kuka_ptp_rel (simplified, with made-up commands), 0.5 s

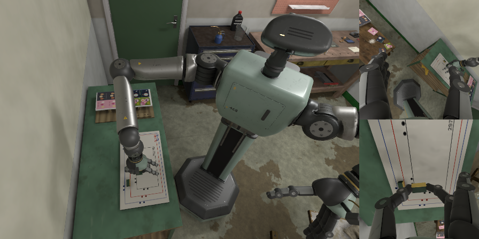R joints 88 57 -105 108 -74 -5 8, 467 -306 927, -2 1 -100, -67 74 2, 25, tips 0 -22 144, 23 87 141, 0 20 146, -23 85 143. L joints 14 117 21 141 -47 20 -105, 448 227 1311, 57 -37 -73, -14 -92 36, 126, tips 0 76 145, 23 -74 147, 0 -74 147, -23 -74 147. Torso joints 820. Base. Camera 739 -5 1848, -56 -27 -78, -53 84 10

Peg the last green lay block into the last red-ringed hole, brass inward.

R: PTP_REL {A1 -2.00, A2 -15.59, A3 -0.11, A4 -13.49, A5 2.34, A6 1.80, A7 3.12}
R: GRIP(10.1)
L: PTP_REL {A1 0.29, A2 0.12, A3 0.22, A4 -0.05, A5 -0.09, A6 0.39, A7 0.22}
SET_torso({t1 -2.0})
